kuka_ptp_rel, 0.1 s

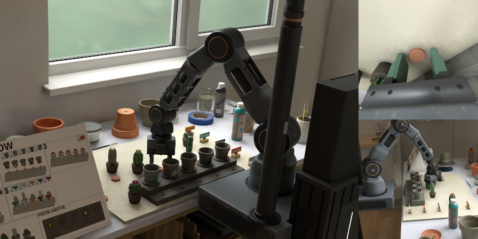R joints -18 34 115 9 35 50, 430 137 31, -9 6 -99, -63 -78 1, 46. Torso joints 434. Base. Camera -858 1238 846, 69 -63 -35, -65 -75 7

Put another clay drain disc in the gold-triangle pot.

PTP_REL {A1 -0.01, A2 -0.08, A3 0.01, A4 -0.02, A5 0.08, A6 0.03}
GRIP(6.3)
